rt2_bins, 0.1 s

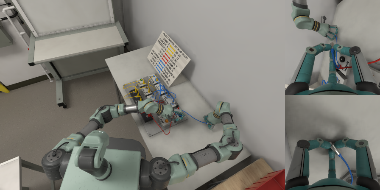R 452 -613 -11, 0 0 -100, -33 95 0, 12, tips 0 -14 130, 13 8 131, -12 4 130. L 420 -376 147, 0 -92 -39, -87 20 -46, 7, tips 0 11 145, 10 -6 144, -10 -5 145. Base. Camera -60 -158 1044, 57 4 -82, 8 -100 0

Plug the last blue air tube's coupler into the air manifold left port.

0 128 129 138 128 128 128 255 128 128 128 128 128 128 128 128 128 128 129 130 128 128 128 218 128 128 128 128 128 128 128 128 128 128 128 128
